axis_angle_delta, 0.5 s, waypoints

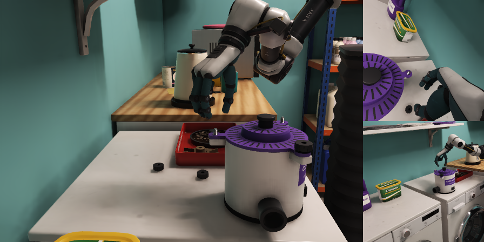R 488 -441 182, 0 0 -100, 83 -56 0, 41, tips 15 19 124, 24 75 125, 6 75 125, -10 40 66, -21 39 59. Base. Camera 1133 -267 354, -89 -35 -28, -36 93 -3

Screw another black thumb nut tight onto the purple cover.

position: -2.9 -3.4 -11.9; rotation: 0.02 -0.03 1.00 10.6; gripper: 4.0; thumb: 0.0 -0.1 0.0; index: 0.0 0.0 0.0; middle: 0.0 0.0 0.0; ring: 0.0 0.1 -0.1; little: 0.0 0.0 0.0
base: 0.0 0.0 0.0
